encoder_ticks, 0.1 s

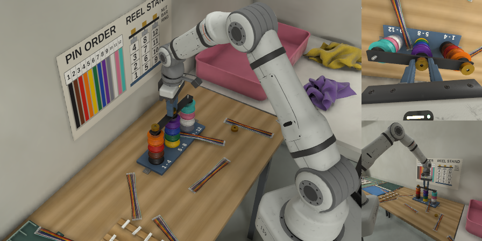R joints 72 41 92 0 47 150, 243 -559 949, 0 0 -100, 67 75 0, 26. Torso joints 549. Base. Camera 627 495 1896, -27 -70 -66, -93 36 1
2867,2514,3093,2051,2583,3750,26,549,0,0,2048

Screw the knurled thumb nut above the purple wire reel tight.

2867,2513,3093,2051,2584,3897,41,549,0,0,2048
